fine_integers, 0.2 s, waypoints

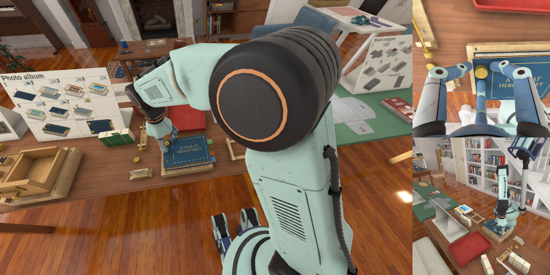R 399 308 920, -1 0 -100, -52 -85 0, 39, tips 0 -27 146, 24 14 146, -24 14 147. Base. Head -10 55. Camera 49 197 1421, 57 -10 -82, -17 -98 0
39900,30806,91983,30193,-8550,-71,3943,0,-2747,14614,2378,1391,14630,-2446,1389,14681,0,0,0,-1747,9590

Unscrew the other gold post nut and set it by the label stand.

39893,30802,91979,30192,-8548,-69,3001,0,-2354,14711,1983,1193,14729,-1973,1093,14682,1,3,1,-1741,9590
